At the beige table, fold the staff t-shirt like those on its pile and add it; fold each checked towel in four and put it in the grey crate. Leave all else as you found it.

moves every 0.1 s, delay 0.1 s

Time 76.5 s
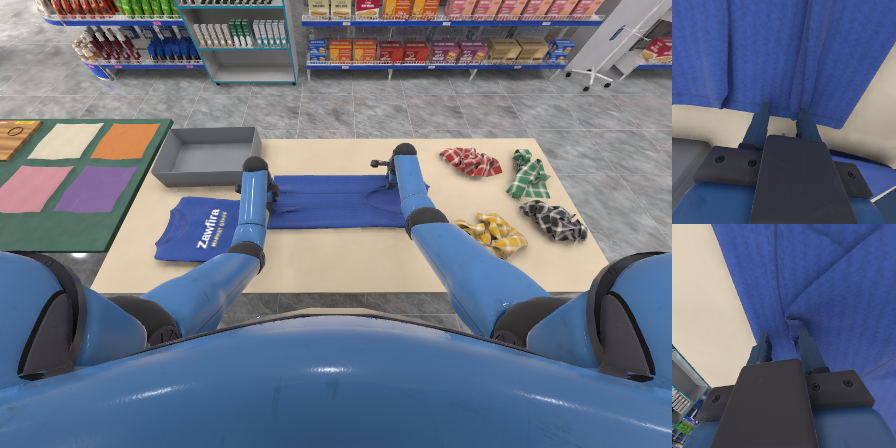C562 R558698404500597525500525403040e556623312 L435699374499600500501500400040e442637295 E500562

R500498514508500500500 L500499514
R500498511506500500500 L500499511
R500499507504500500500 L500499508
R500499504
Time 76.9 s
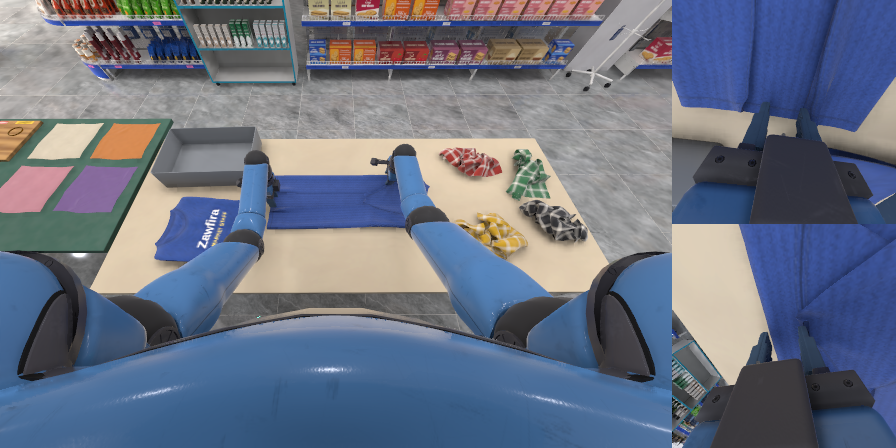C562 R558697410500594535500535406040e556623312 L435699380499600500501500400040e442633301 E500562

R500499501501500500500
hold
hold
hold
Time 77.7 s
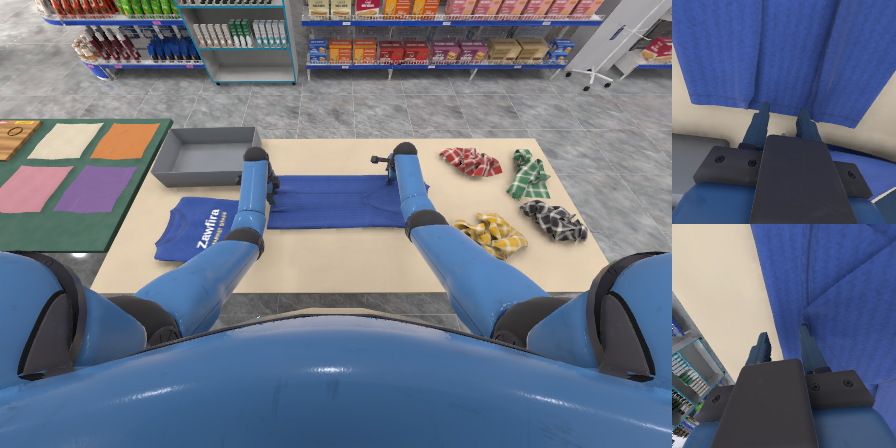C563 R558693410500593538500538407049e556625309 L435695381499600500501500400040e442633301 E500562

R501484491498493499500 L526484489500493500500
R501495491496490498500 L536494487499490500500
R501500492495489498500 L540499486499489499500
R501501492495489498500 L541499486500489499500
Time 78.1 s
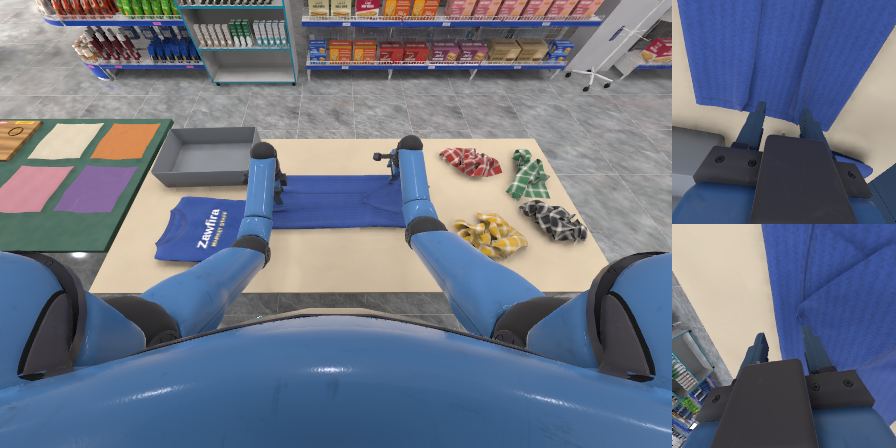C562 R558686407498594534511534407050e557628307 L446688377499600500511500401050e447636297 E500562

R502500491496489498500 L540500485500489500500
R501499491496489498500 L540499486500488500500
R501500491496489498500 L540499485499488500500
R502500491496489498500 L539499486500489499500
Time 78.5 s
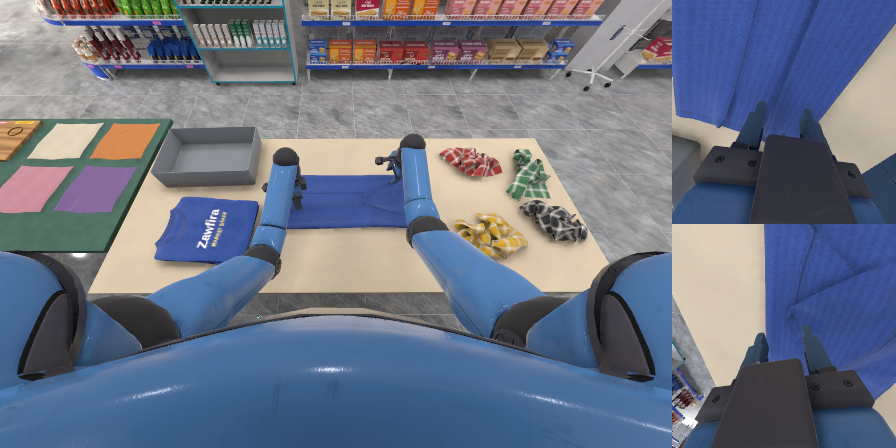C562 R559686403496596527528527408050e557627307 L464688370499600500528501404050e453639291 E500562

R502500491495489498500 L539499486500489499500
R501500492495489498500 L540499486500489500500
R501500491496489498500 L540499486500489500500
R502499491496489498500 L539499486500489499500
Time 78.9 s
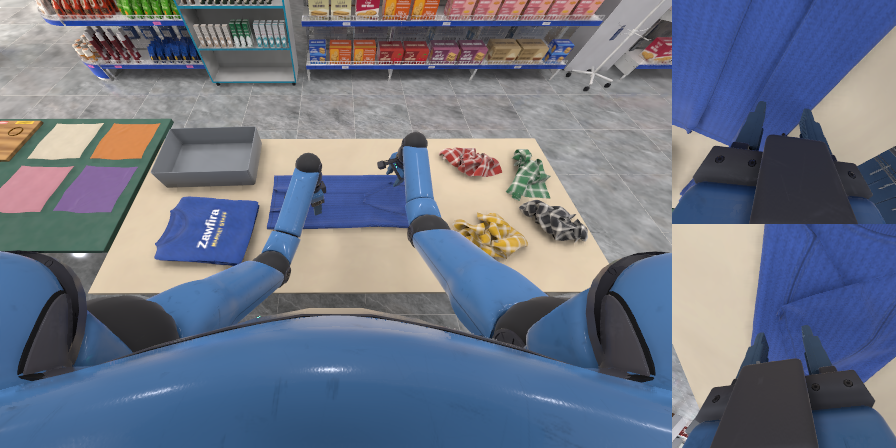C562 R559686399495598520545520413050e558627308 L482687364499600500545501411050e460641288 E500562

R502499491496489497500 L539498486500489499500
R501499491496489497500 L540498486499489500500
R501500491496488498500 L540499486499489500500
R502500492496489498500 L540499486500488499500
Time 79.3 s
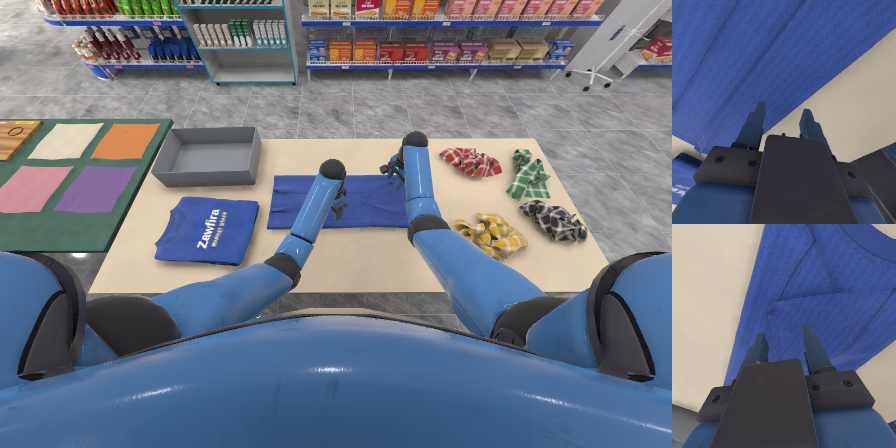C562 R560686395496599513560513421050e558627308 L500687358499600500560500420050e466640287 E500562

R502499491495489498500 L540499485500488499500
R502499492496489498500 L537499486500490500500
R501500495498494499500 L522499492500494500500
R500500498
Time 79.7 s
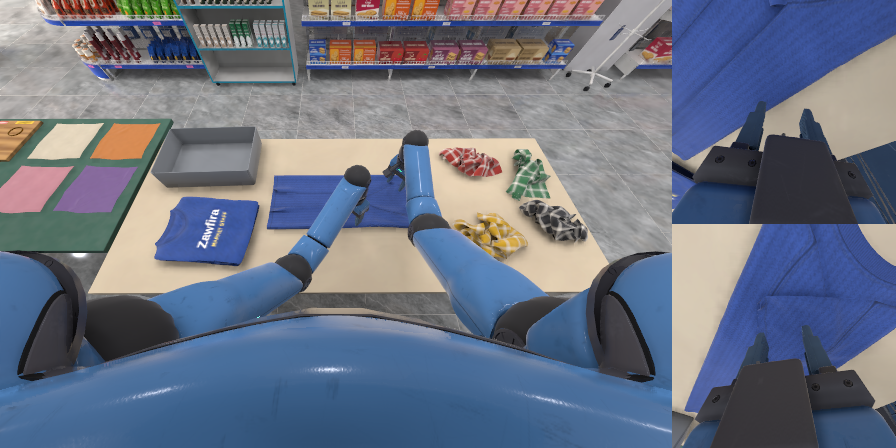C562 R561686392497600506573506432050e558626308 L517687351499600500573500431050e474638286 E500562

hold
hold
hold
hold
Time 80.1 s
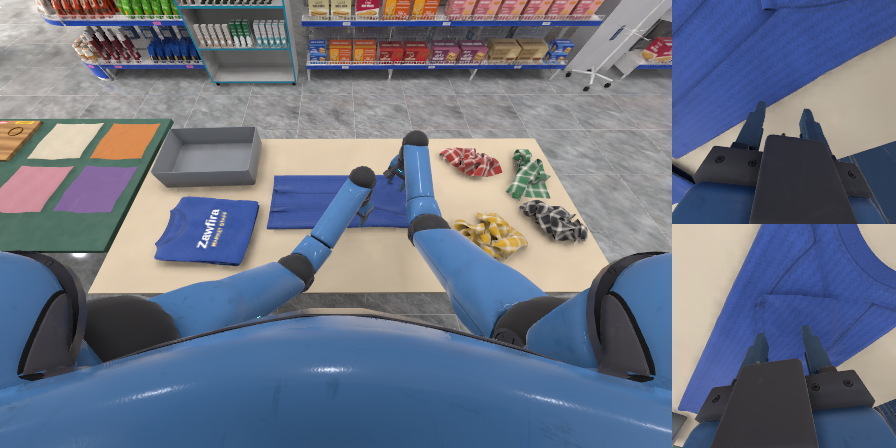C562 R561686391497600505574506433050e558627308 L519686351500600500574500433050e475638286 E500562

hold
R499499500
R499499500
hold
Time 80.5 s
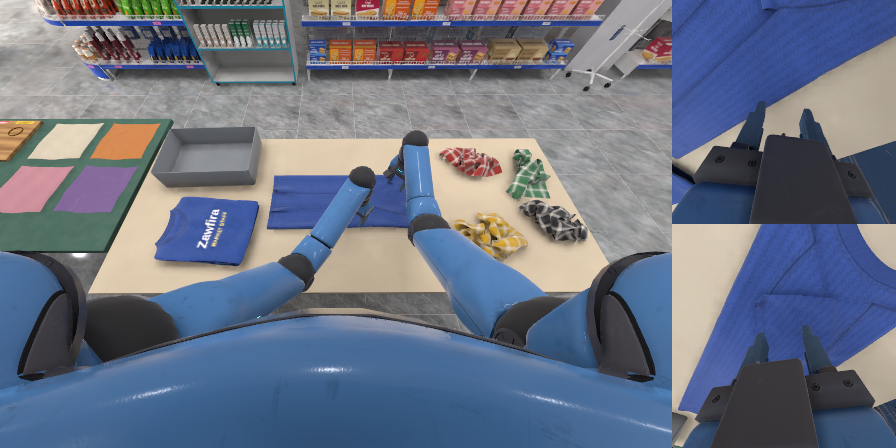C562 R561686391497600505574506433050e558627308 L519686351500600500574500433050e474638286 E500562

hold
B501501503
B503502512
B505504525
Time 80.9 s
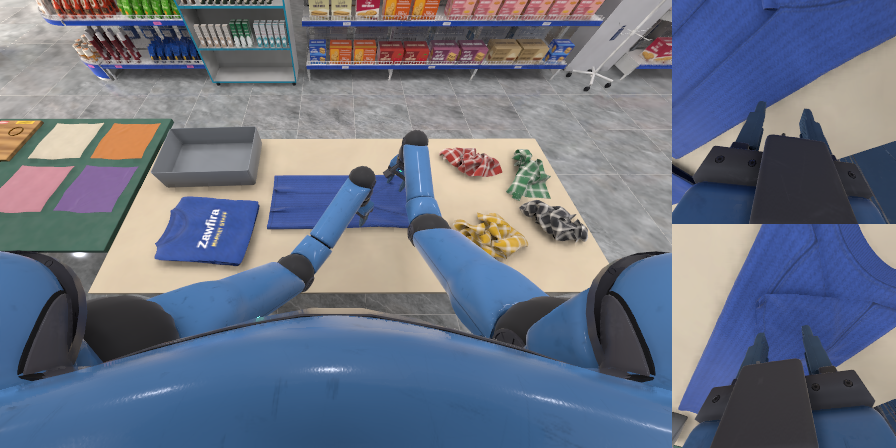C562 R561686391497600506574506433050e558627308 L519686351500600500574500433050e474638286 E500562

L498500501 B508506538
R498500501499500499500 B511508549
B513509559
B514510566
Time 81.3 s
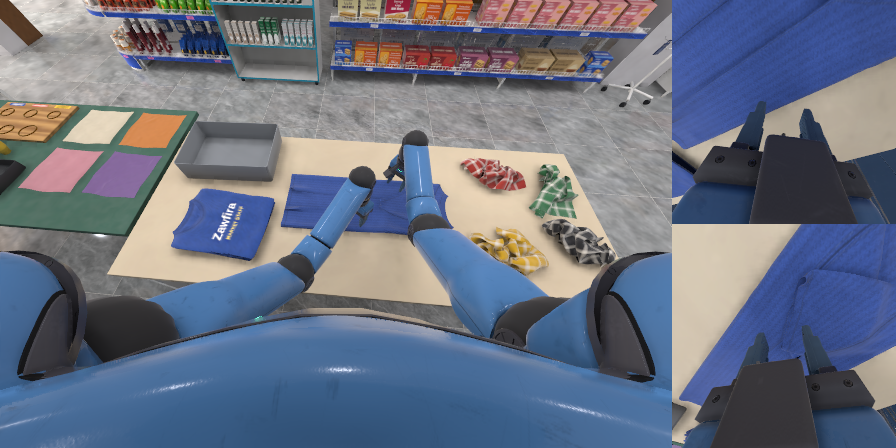C562 R561686392497600505574506433050e557626309 L518686351499600500574500433050e474638286 E500562

B515511570
B515511572
B515511572
B514511569
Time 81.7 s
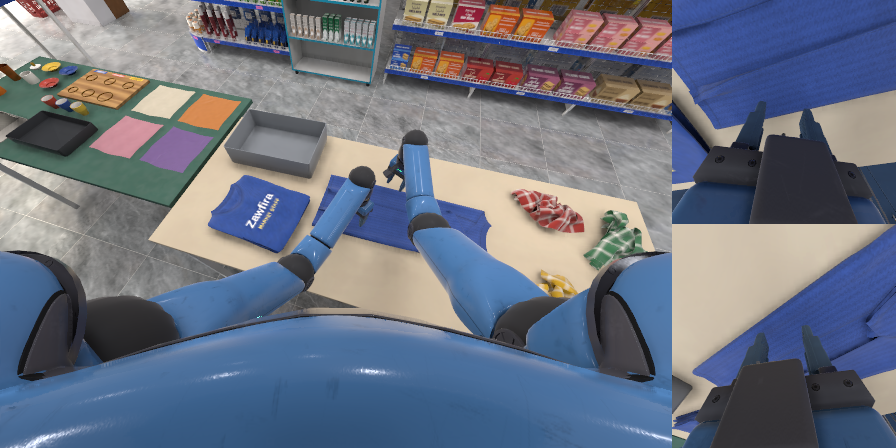C563 R561686391498600505574505433050e558626309 L519687351500600500574500433050e474638285 E500562

B513510563
B512508555
B510507545
B507505533
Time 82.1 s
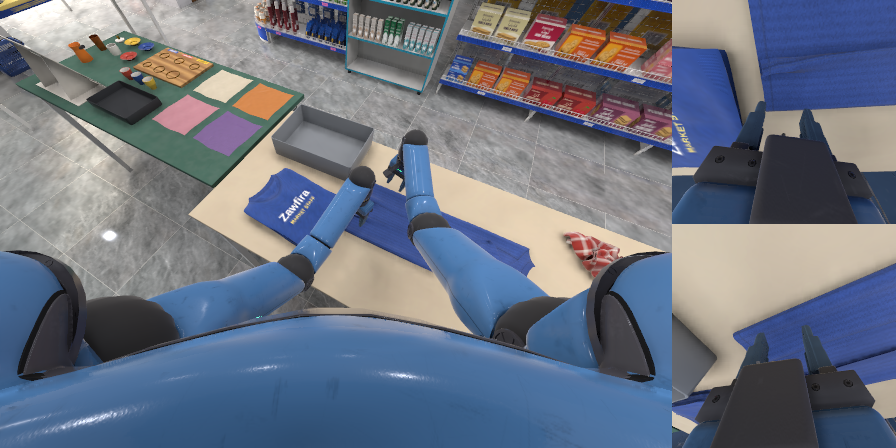C563 R561686391498600505574505433050e558626308 L519687351500600500574500433050e475638285 E500562

B504503521
hold
hold
hold
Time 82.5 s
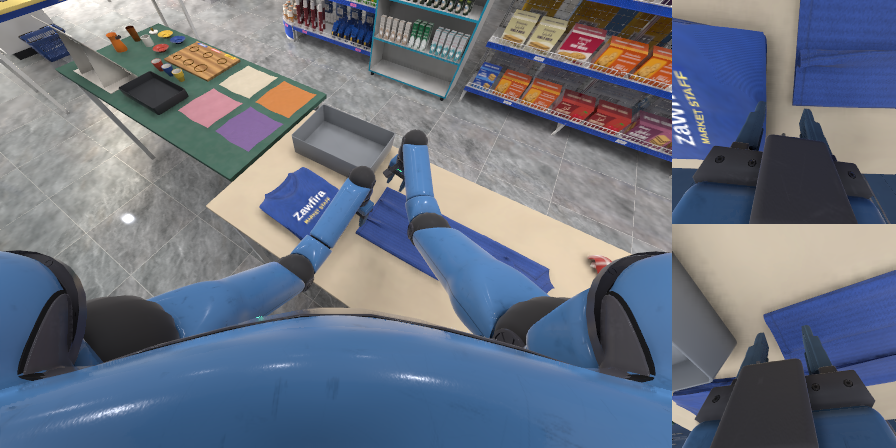C563 R561686391498600505574505433050e558626308 L519687351500600500574500433050e475638285 E500562

hold
hold
hold
R499503499500499500500 L503503499500499500500
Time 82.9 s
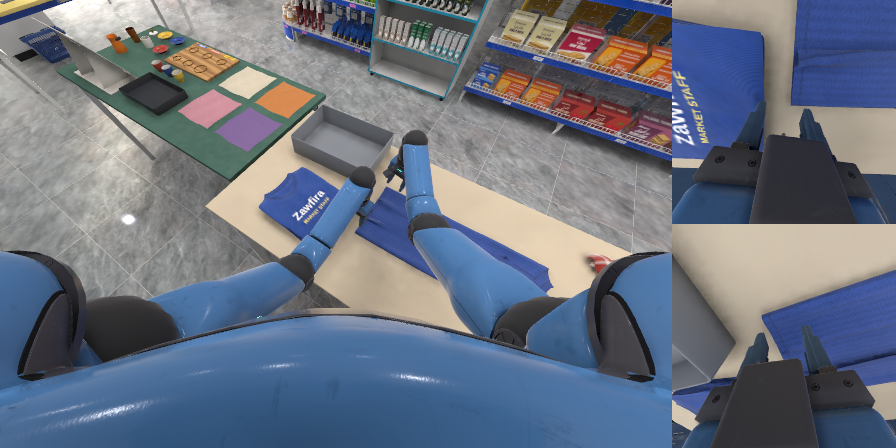C562 R561686391498600505574505433050e558626309 L519686351500600500574500433050e474638286 E500562

R498506498499497499500 L508506497500497500500
R498510497498495499500 L512509495500495500500
R497512497498494499500 L515512494500494500500
R496514497499494499500 L517513494500494500500
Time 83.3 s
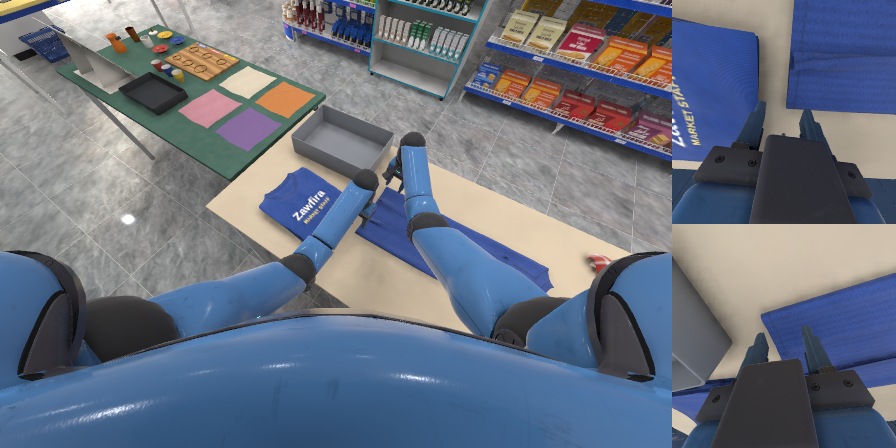C562 R560689391498600503577503436050e557626309 L522689350499600500577500436050e476638286 E500562

R496514497499494499500 L516513495500494499500
R497515497498495499500 L513515495500495499500
R497515498499496499500 L510516495501496500500
R498514499 L505514498
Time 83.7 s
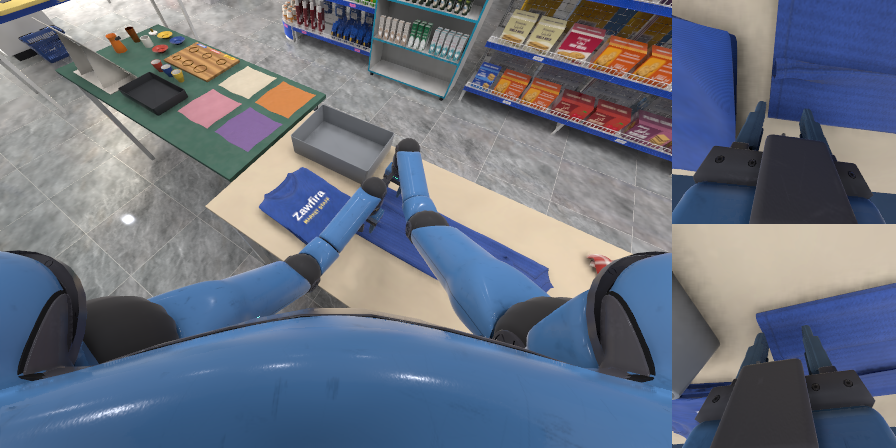C562 R559696389500600500582500443050e556625310 L529696348500600499582500443050e479636285 E500562

R500512499 L502511499
R500510500500500500500 L500511500
R500510500 L500510500
R500506500 L500506500
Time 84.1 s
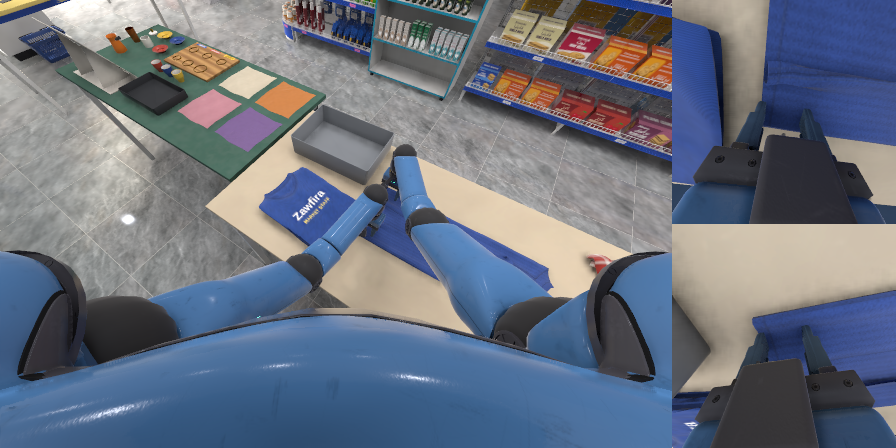C562 R558702389500600500583500444050e556623311 L530702347500600500583500444050e480636285 E500562

hold
hold
L500503500499500500500
hold
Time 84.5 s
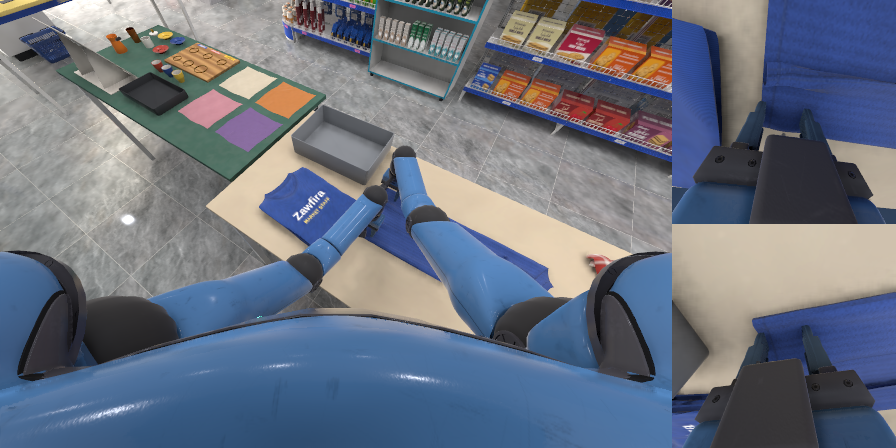C562 R559702390500600501583500444050e556623313 L530703348500600501583501444050e480636286 E500562

hold
R501503499499500500497 L500503499500500500497
L501503499
R502503499 L502503499
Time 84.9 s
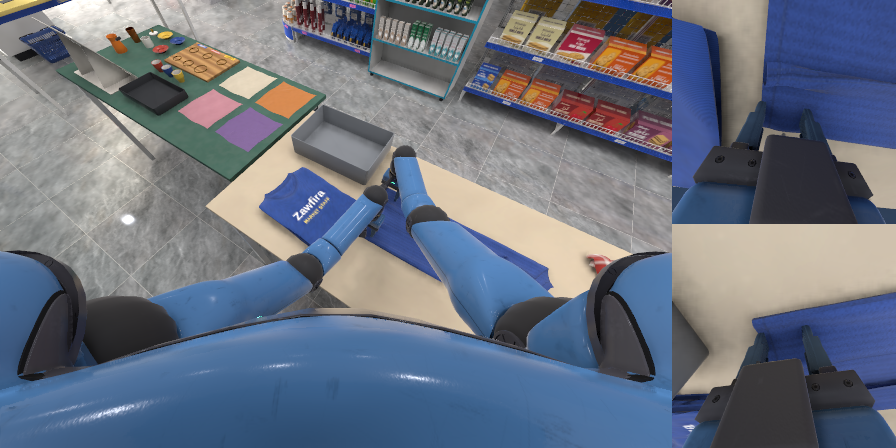C562 R559702390500600500583500445050e556623313 L530703347500600501583501445050e480636286 E500562

R503503498 L502502498
R503503498500500500497 L501502498499500500497
R502503498 L501503498
R502503498499500500497 L502503499499500500497
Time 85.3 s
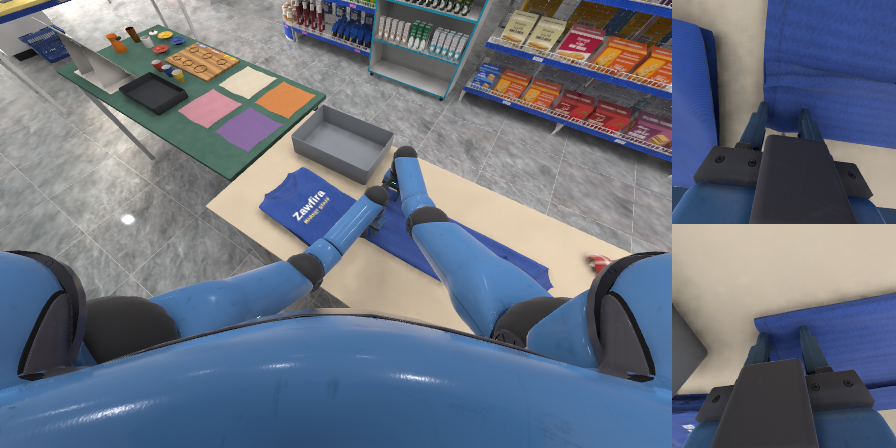C562 R559702389500600501583501445044e557623312 L531703347500600500583501445044e481636286 E500562

R502503497 L502503498
R503503498500500499497 L501503498500500499497
R503503498 L501503498
R502503497499500500497 L501503498499500500497
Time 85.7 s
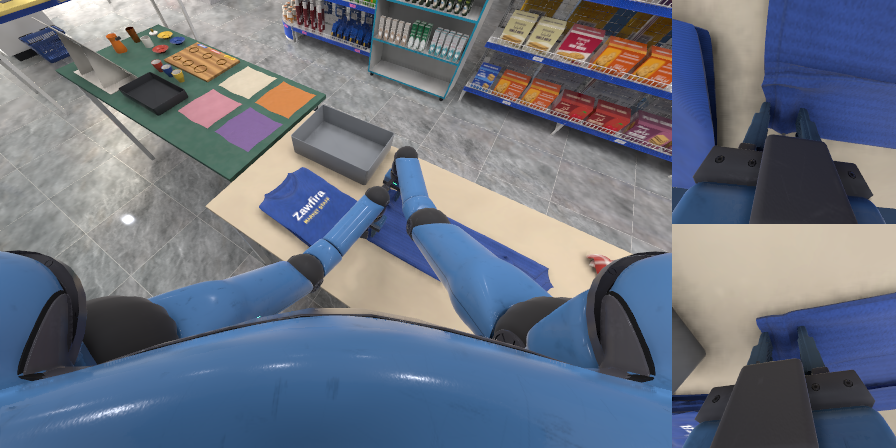C562 R560702389500600501583500445039e557624311 L532703346500600501583500445039e481636285 E500562

R502503497 L502503498
R502503498499501500497 L502503498499500500497
R503503498
R503503498500500500497 L501503498500500500497
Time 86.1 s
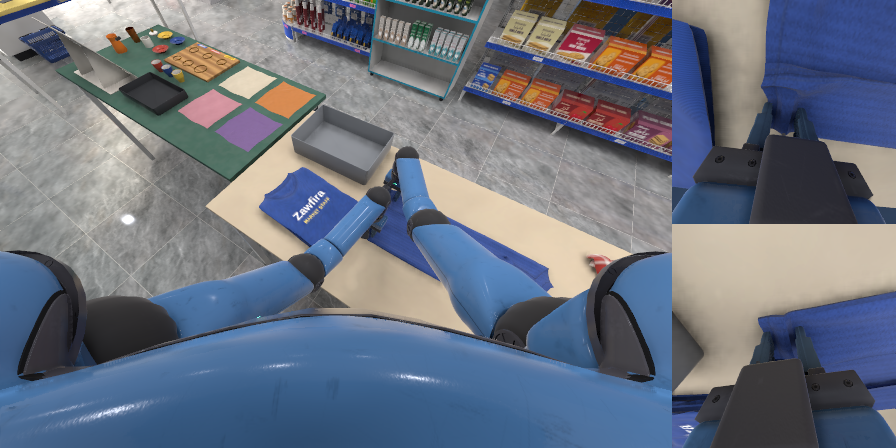C562 R561702388500600500583500444033e557624311 L533703346500600500583500445033e481635285 E500562

R503503497 L502503498
R502503497499500500497 L502503498499500500497
R502503498
R503503498499500499497 L502503498500501500497
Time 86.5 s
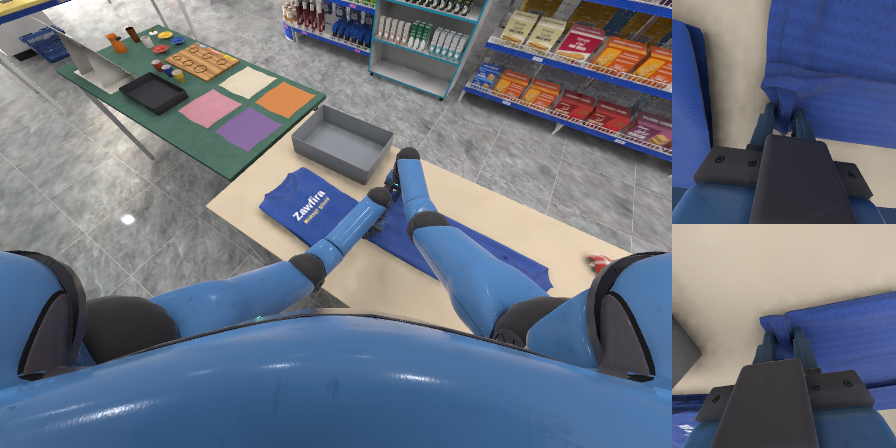C562 R561702388500600500583501444028e558625310 L533703346500600500583500445028e482635285 E500562

R503503498
R502503498500500500497 L501503498499500500497
R503503497 L502503498
R503503497499500500497 L502503498500500500497
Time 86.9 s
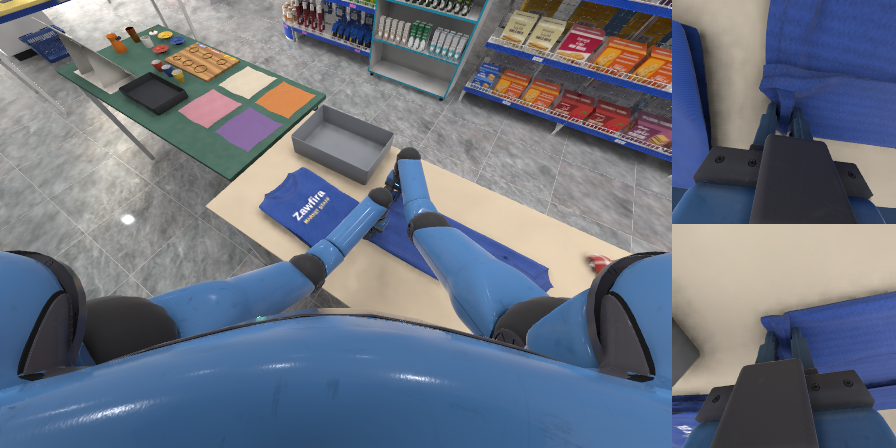C562 R562702387500600501583500444023e558626310 L534703345500600500583500444023e482635285 E500562

L502503498
R502503498500500500497 L501503499499500500497
hold
R501503499499500500497 L499503499500500500497
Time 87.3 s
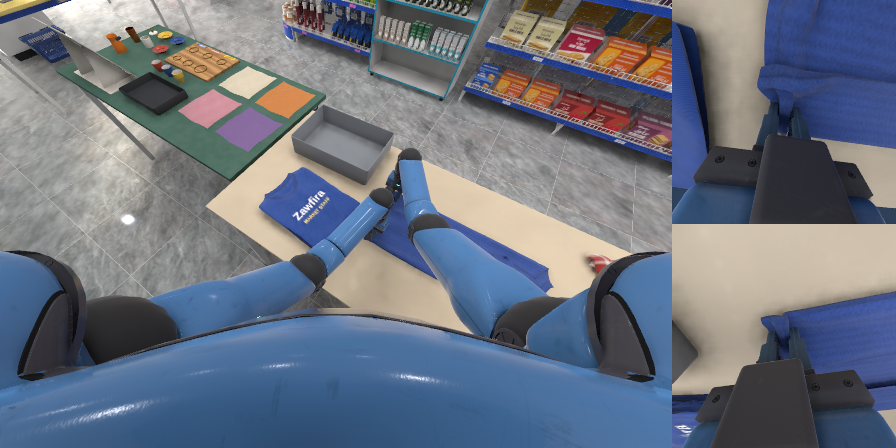C562 R563702387500600501583501445018e558626309 L535703345500600500583500444019e482635285 E500562

hold
R501503499499500499497 L500503500499500500497
hold
R500504499500500500497 L499503500500500500497
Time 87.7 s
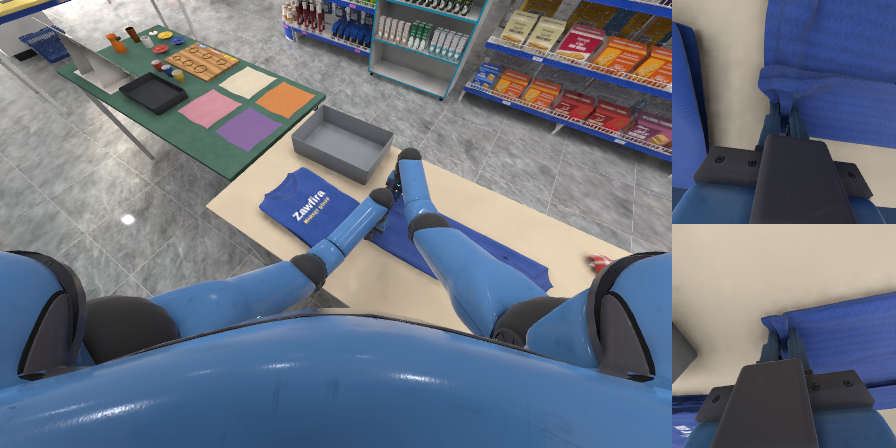C562 R563702387500600500583500445016e558626309 L535703345500600500583500445015e482635285 E500562

hold
R501503499499501500497 L499503499500500500497
hold
L499503500499500500497
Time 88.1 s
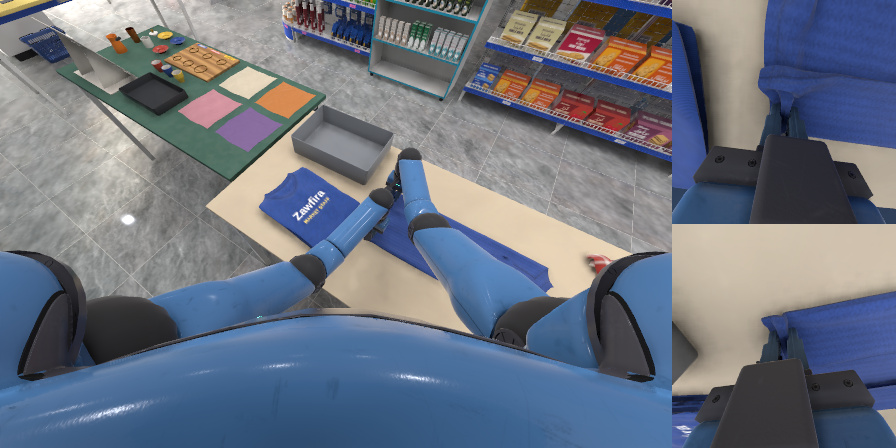C562 R563702387500600500583500444014e558626309 L535703345500600501583500445013e482635285 E500562

hold
hold
hold
R500504499500500500493 L499503500500500500494
R500504499500500500493 L499503500500500500494
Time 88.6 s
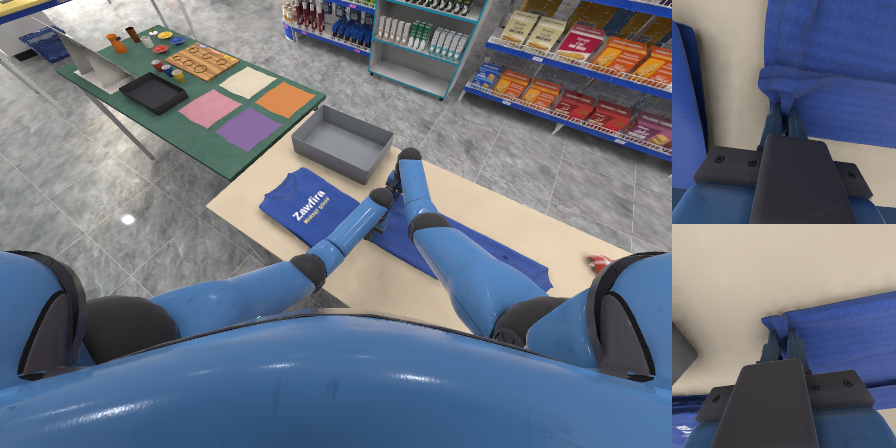C562 R563702387500600500583500444014e558626309 L535703345500600500583500445012e482635285 E500562

R500504499499500500493 L499503500500500500495
L499503500500500501495
R500504499499500500494 L499503500499500501495
R500504498500500500495
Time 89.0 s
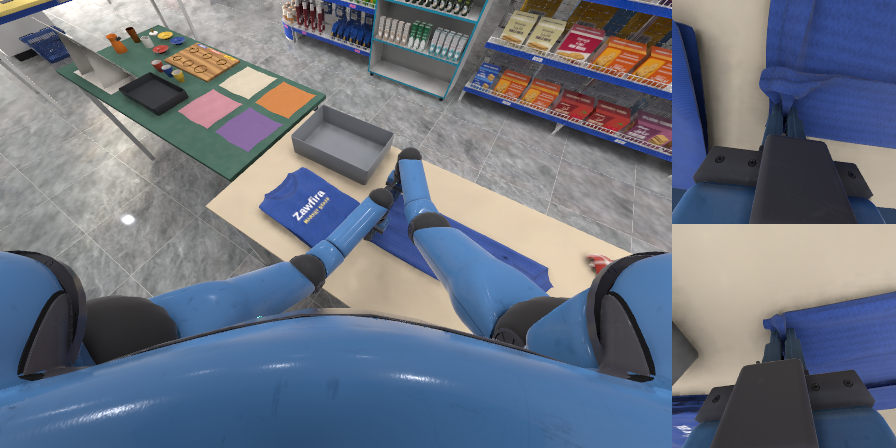C562 R563702387500600500583500444010e558626310 L535703345500600501583500445009e482635285 E500562

hold
hold
hold
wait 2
R501497498 L500496499
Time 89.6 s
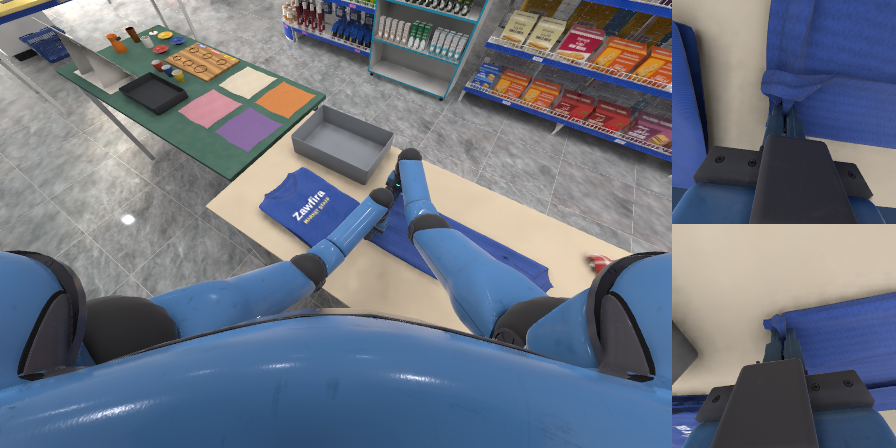C562 R563702387500600501583501444008e558626309 L535703345500600500583500445008e482635285 E500562

R502490497 L501489499
R503481498 L502481498
R504474497 L503474497
R505472495 L505472495
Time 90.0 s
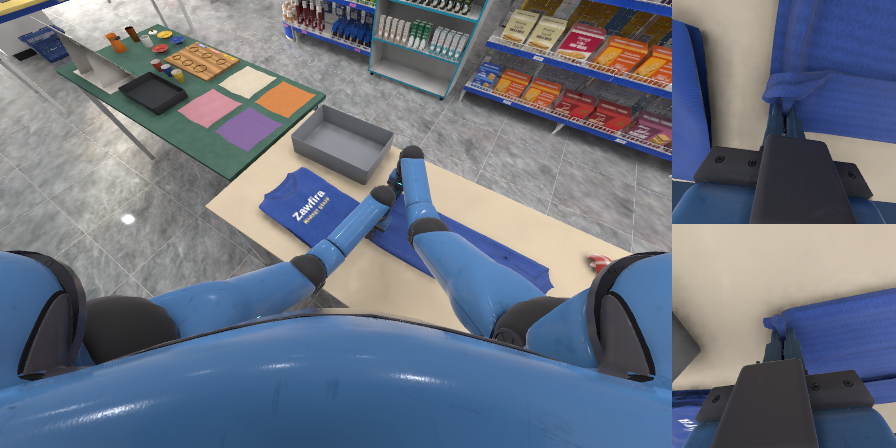C563 R563698386500600500583500444008e558628306 L535698343500600500583500445008e482635284 E500562

R507472494 L507472495
R508473494 L508473495
R508475495 L508474495
R507480496 L507479495
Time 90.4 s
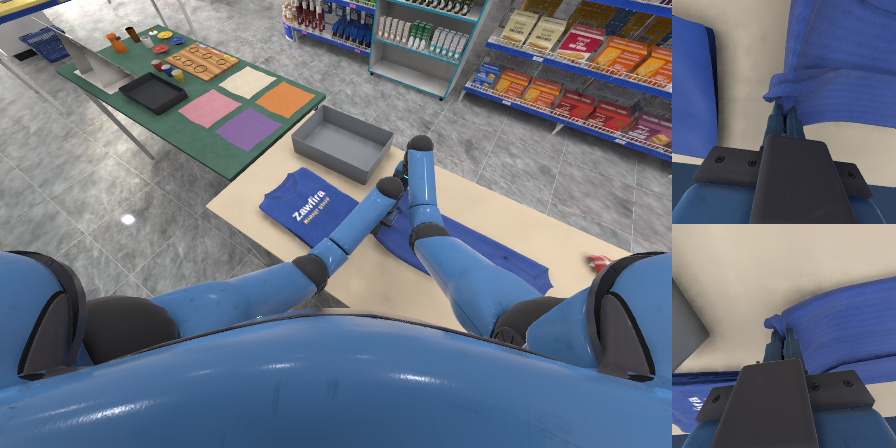C562 R566685384500600501583500444008e559631304 L538685342500600500583500445008e484635284 E500562

R504485497 L505485497
R502492498 L502492498
hold
hold
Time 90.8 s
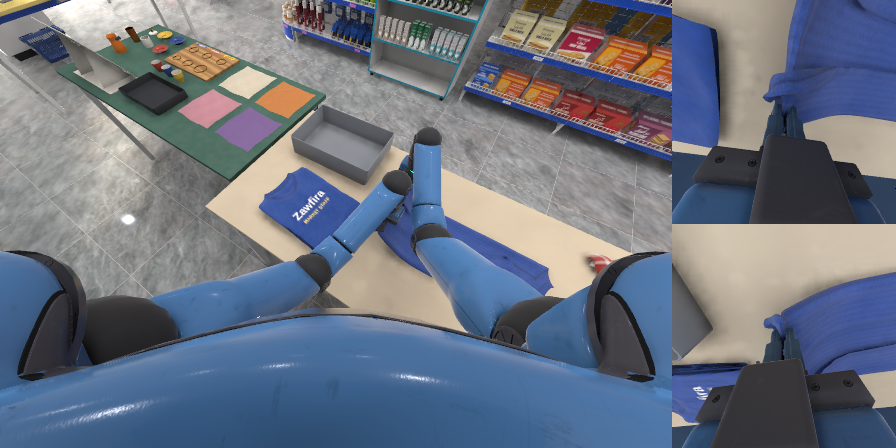C562 R568679382500600500583500444008e560631303 L540678340500600500583500445008e485634284 E500562

hold
hold
R499499500
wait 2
R500500500 L501500500
hold
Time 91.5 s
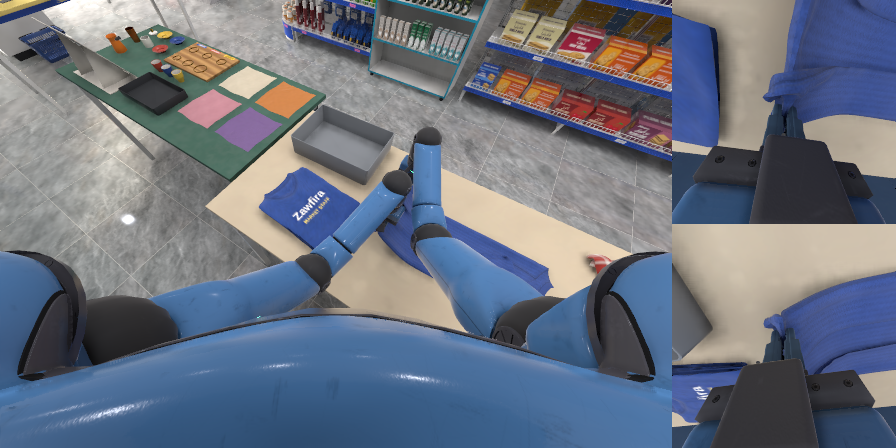C562 R568679382500600500583500444008e560631303 L540679340500600500583500445008e485634284 E500562

hold
hold
hold
B499498500
B496494500
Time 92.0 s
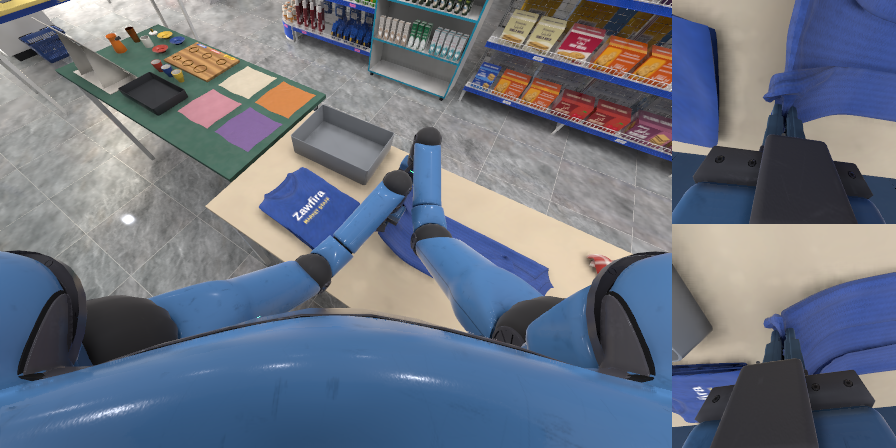C562 R568679382500600500583500444008e560631303 L541679340500600500583500445008e486634284 E500562

L500500499 B493490500
B490486500
B488482500
B485478500
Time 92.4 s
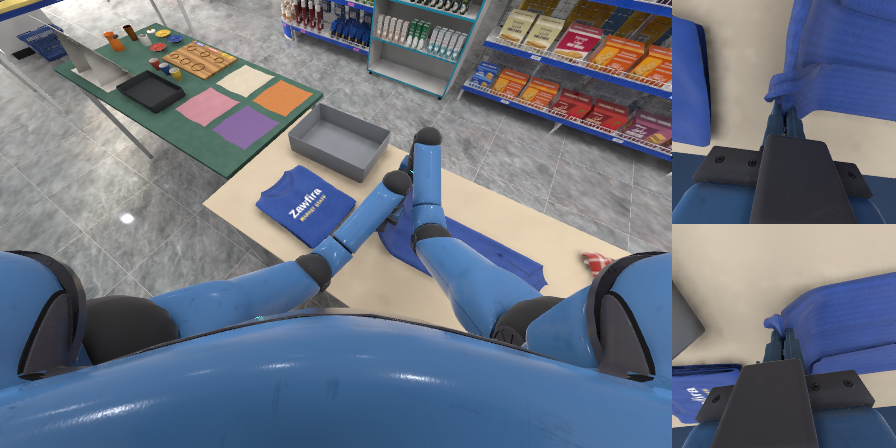C563 R569679382500600500583500444008e560631304 L541679340500600499583500445008e485634285 E500562

B483475500
B481472500
B479468501
B476465501
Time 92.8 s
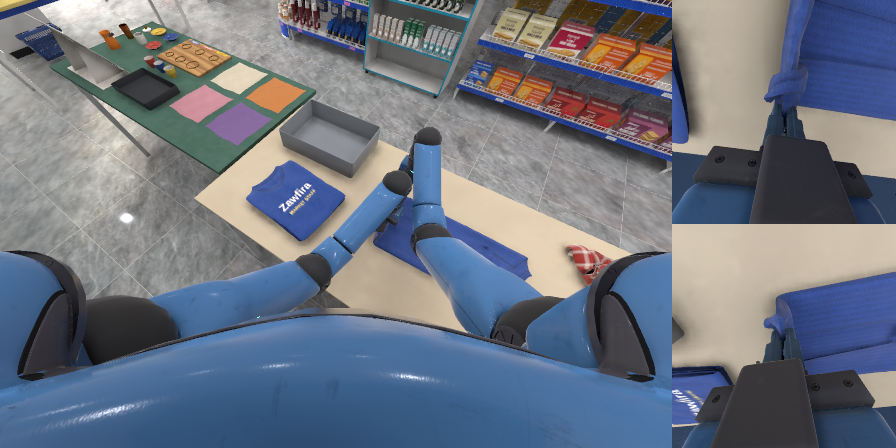C563 R569679382500600500583500444008e559631304 L541679340500600500583500445008e484634285 E500562

B475464500
B474462500
B473460500
B472458500
